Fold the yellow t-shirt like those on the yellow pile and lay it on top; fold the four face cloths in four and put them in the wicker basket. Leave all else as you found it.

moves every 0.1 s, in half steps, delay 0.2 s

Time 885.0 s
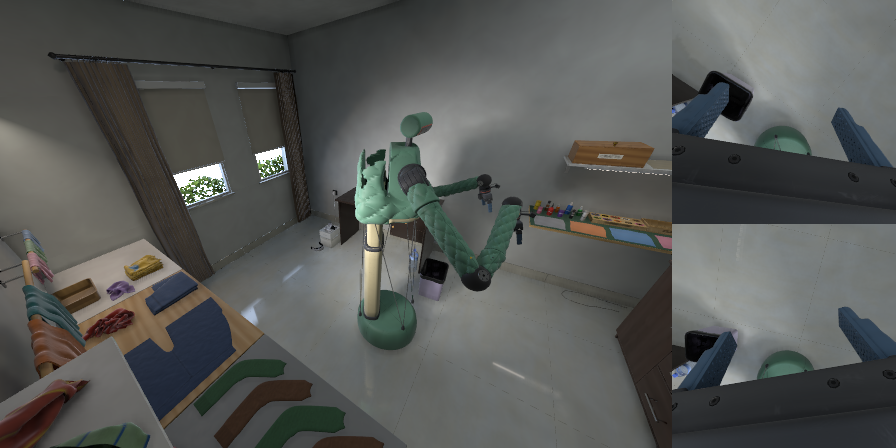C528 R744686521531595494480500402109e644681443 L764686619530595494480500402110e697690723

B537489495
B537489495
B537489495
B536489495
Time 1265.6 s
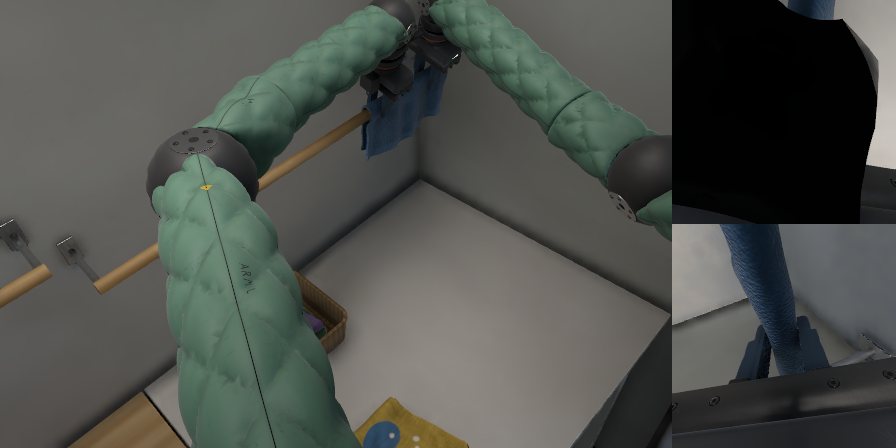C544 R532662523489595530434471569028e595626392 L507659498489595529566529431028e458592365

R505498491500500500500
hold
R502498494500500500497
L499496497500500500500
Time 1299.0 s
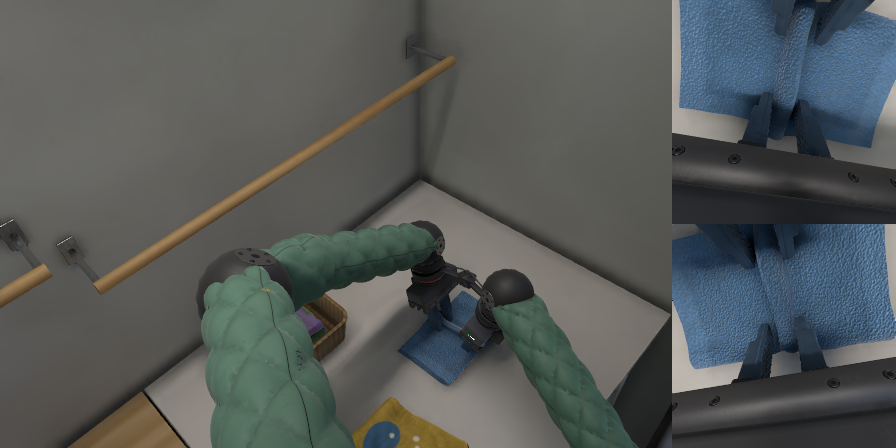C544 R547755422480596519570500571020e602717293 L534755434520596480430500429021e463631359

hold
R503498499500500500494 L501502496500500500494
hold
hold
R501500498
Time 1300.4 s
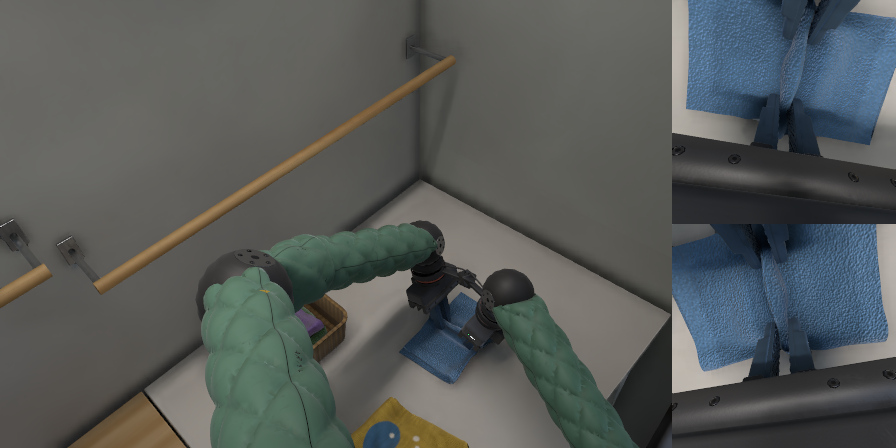C544 R547755422480596520570500571011e602717293 L534755434520596480430500429011e462631358

hold
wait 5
R501490496 L499490497
R501478496 L499476497e506490506
R501468498 L499466497
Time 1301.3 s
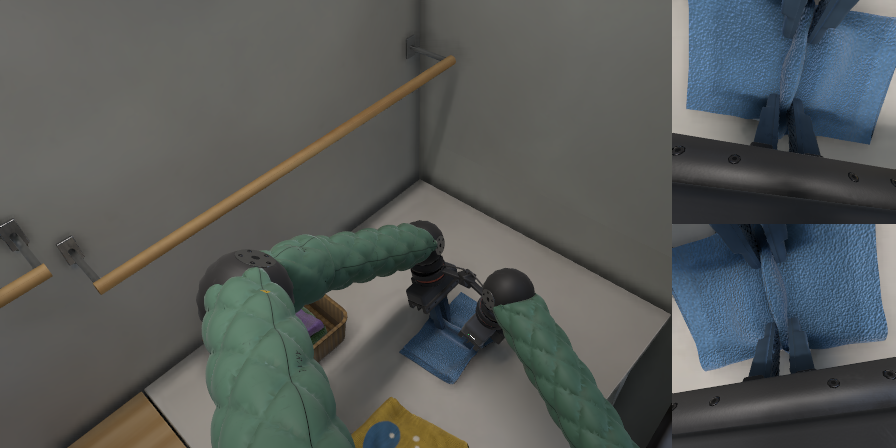C544 R547754422480596519570501571010e602717293 L534755434520596480430500429011e462631359

R503462499 L501462498
R503456499 L501456498502500501495
R501454496 L501452498
R501452496 L499452497
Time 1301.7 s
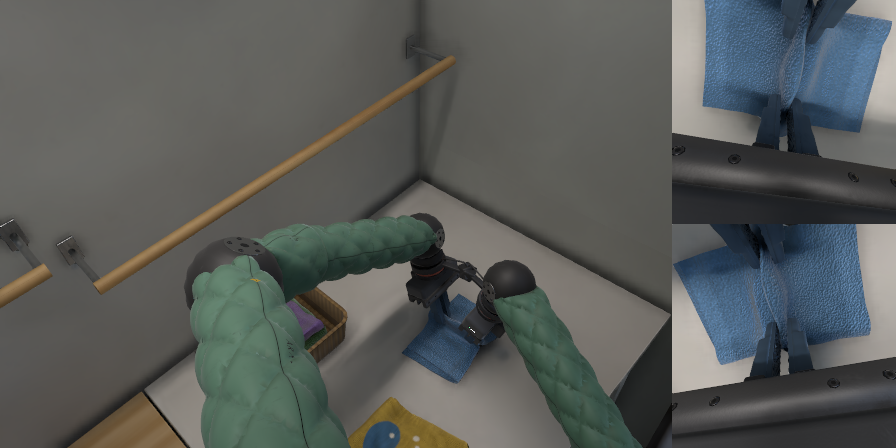C544 R547749422480596519570500571009e602717294 L534749434520596480430500429009e460627359

R501452498 L501452498e502482507
R503450499501498498500e486492523 L501450498e500478506
R501448498e486492523 L499446497500498500500e494478504
R497442497503496497500 L494440498503494499500e482476498
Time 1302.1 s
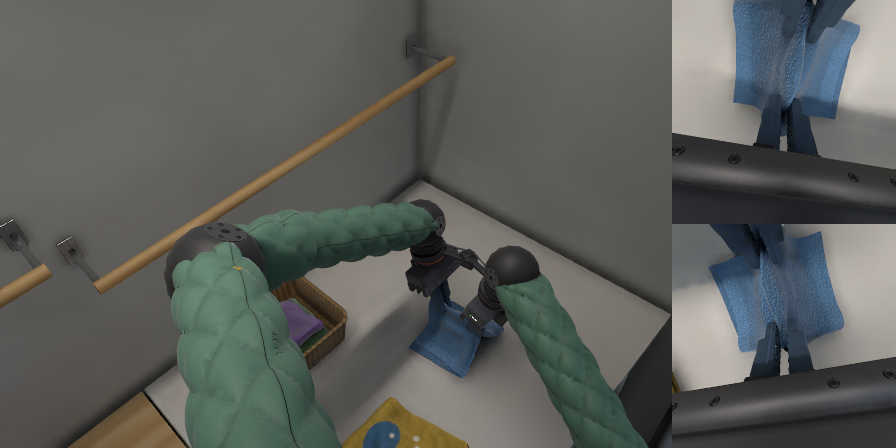C544 R547739422480596519570500571009e601716295 L534740434520596481430500429008e456621360

R494438498506492496500 L489436494503492497500e471474492
R492436497506488494500 L485434493506488494500e458472486
R488438498506484494500 L480438491509486492500e453474482
R484442497509482492500 L478442490509484492500e452476479
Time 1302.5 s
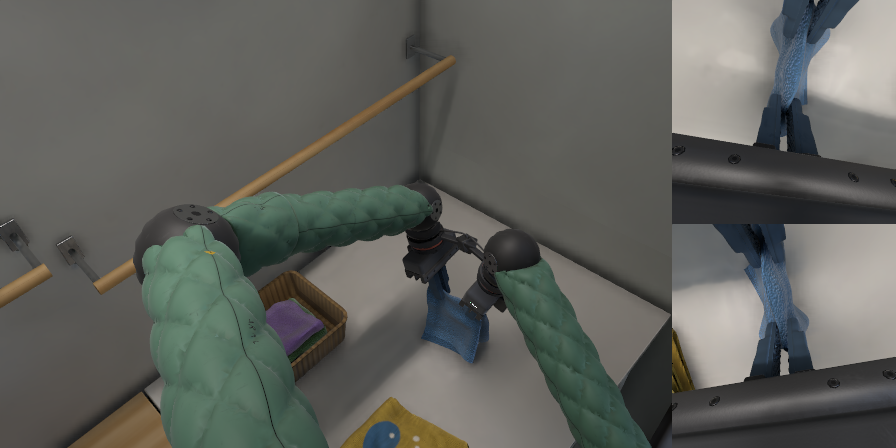C544 R546726422482596522566495575009e600715298 L532726433523596485434504425008e447610358

R484448499509482492500 L476448490509482492500e453478478
R482462498508482494500 L474462489508480494500
R481468500508480494500 L472470488508480494500
R476476496508480494500 L468476487508480494500
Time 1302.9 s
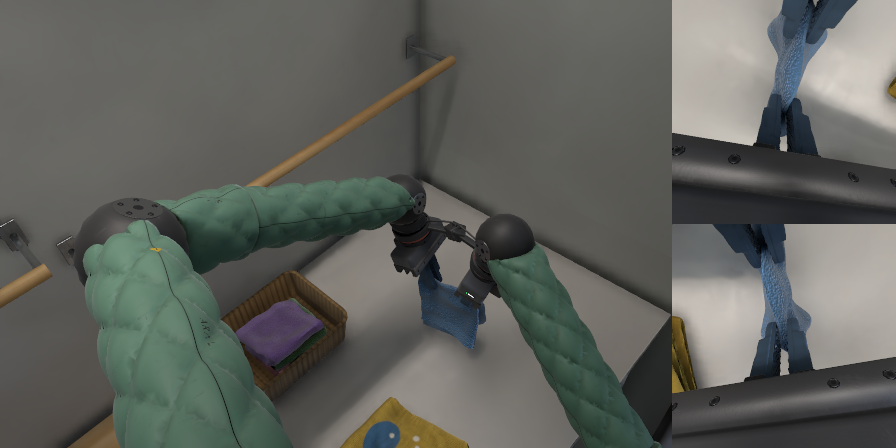C544 R542716422484595525556488582009e602714303 L527716431529595494444512418008e435603353

R472478497508480496500 L465478486508480494500
R465480497508478496500 L456478485508478496500e459490471
R460480499510476497500 L452480486508476496500e461486472
R456480500510476497500 L450480485510474497500
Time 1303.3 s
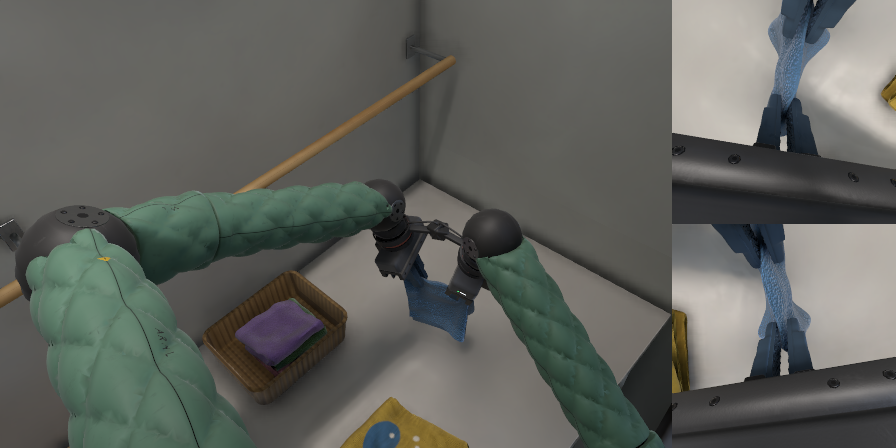C544 R535712421483595528543481588009e603713307 L519712429533594504456519412008e425599346

R453482497510476497500 L446482484510474497500
R450484498510474497500 L444482485509474499500
R446484498510472497500 L442484484509474499500e460490463
R445484500509472499500 L440486484509472499500e462484464
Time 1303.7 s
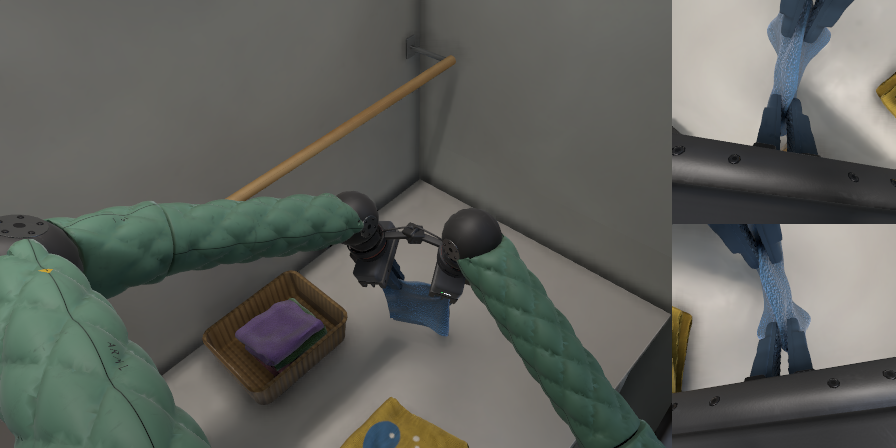C544 R526709421481593531529475592009e603712310 L509709426534593514471525407008e417595340

R442486502509472499500 L438486483509472499500e462490462
R441488501509472499500 L439486486509472499500e464494462
R442486503509472499500e482482534 L439488486509472499500e468496464
R444490502508472501500 L441492486510474501500
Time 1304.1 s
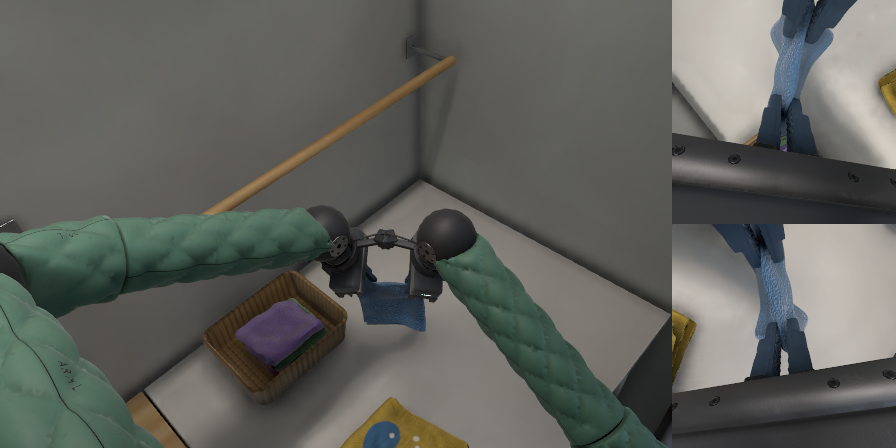C544 R513706422476591533508468594009e601710317 L495706423530591528492531405008e405589328

R445486507510474501500 L444488490510474501500
R447494505508474501500 L449494487508474501500
R449492506508474501500 L449492489508472501500
R447490507509472503500 L449492489508472503500
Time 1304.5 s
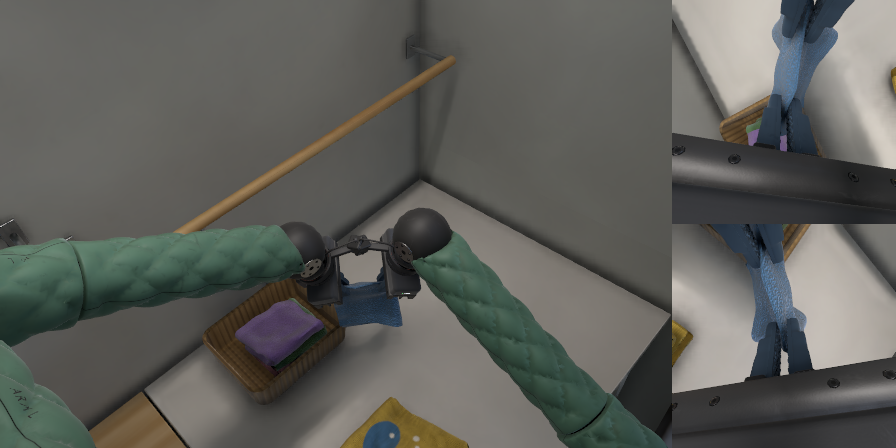C544 R502705422470589533493463593009e599707320 L484705421525589537507537407008e400589322

R446494505509472503500 L449492489509472503500e481518470
R445492507508472503500 L449492489509472503500
R445492507508472503500 L451494490508472503500
R447492507508472503500e474474533 L450494491508472503500
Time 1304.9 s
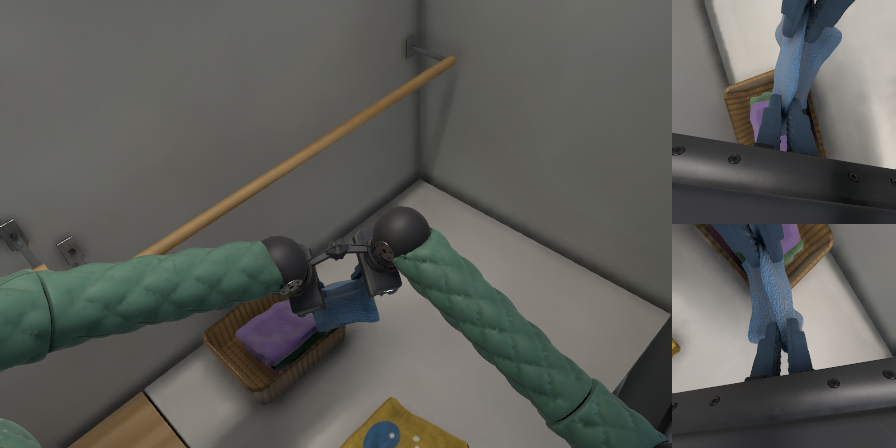C544 R490704424463587532476458587009e597705326 L473704419516587547524542413008e393592312

R448494510508472503500e473474531 L452494492507472504500
R447494512507474504500 L454494497507474504500
R451492513507476504500 L456494500507476504500
R452494515507480504500 L457496502507478504500
